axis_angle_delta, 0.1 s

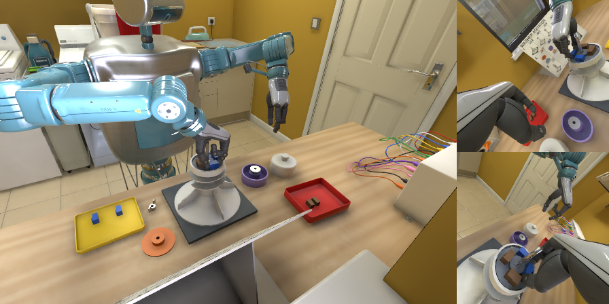R 526 -8 970, 0 0 -100, 8 100 0, 9, tips 16 30 124, 15 64 125, 7 44 63. L 504 225 1009, 0 -1 -100, -91 42 0, 18, tips 14 -24 124, 15 -70 126, 6 -43 74. Base. Camera 932 -271 1328, -66 51 -56, 58 81 4

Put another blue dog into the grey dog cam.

right position: 0.0 0.0 0.0; gripper: 0.0; thumb: 0.0 -0.1 0.0; index: 0.0 0.1 0.0; middle: 0.0 0.0 0.0
left position: 0.0 0.0 0.0; thumb: 0.0 0.0 0.0; index: 0.0 0.0 0.0; middle: 0.0 0.0 -0.1
base: 0.0 0.0 0.0
